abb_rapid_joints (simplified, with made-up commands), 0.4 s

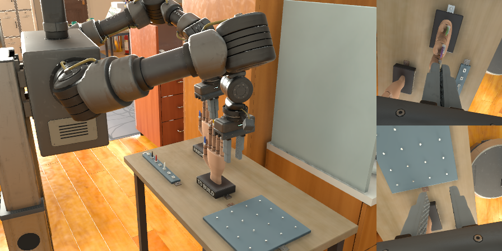R joints 116 37 -120 119 -68 11 71, 465 -270 253, 0 0 -100, -99 -13 0, 30. L joints 115 -8 -113 86 -67 21 101, 521 -36 290, 10 1 -99, -99 -12 -10, 2. Torso joints 789. Base. Camera -26 -1089 749, 36 85 -39, 92 -40 -1
T_ROB_R: MoveAbsJ [115.7,37.4,-120.5,119.4,-67.9,10.9,71.0], v10, fine, tool0;
T_ROB_R: g_MoveTo 30.0;
T_ROB_L: MoveAbsJ [114.9,-8.2,-112.8,85.7,-66.6,20.7,101.0], v10, fine, tool0;
T_ROB_L: g_MoveTo 1.7;
Set_torso [789.3];
Set_base [0.0,0.0,0.0];

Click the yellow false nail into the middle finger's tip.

T_ROB_R: MoveAbsJ [115.8,37.5,-120.5,119.5,-67.9,10.8,71.1], v10, fine, tool0;
T_ROB_L: MoveAbsJ [113.6,-8.7,-113.7,79.5,-67.1,27.9,95.7], v80, fine, tool0;
T_ROB_L: g_MoveTo 0.0;
Set_base [0.1,0.0,0.0];
